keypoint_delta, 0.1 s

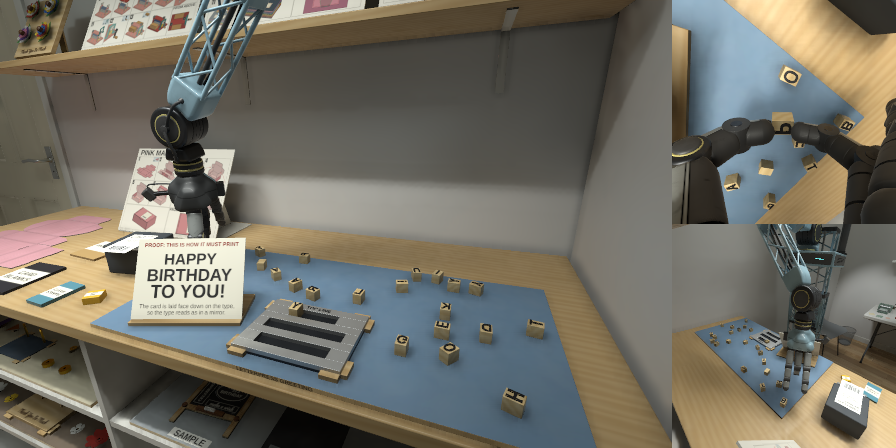R -322 292 759, -3 99 14, -21 -14 97, 16, tips 0 -22 158, 30 113 166, 0 17 160, -30 113 166. Camera 374, -1 31 95, 100 3 0

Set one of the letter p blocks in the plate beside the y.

R540476502498498514508503486t500502499i500501499m500498499r500501500
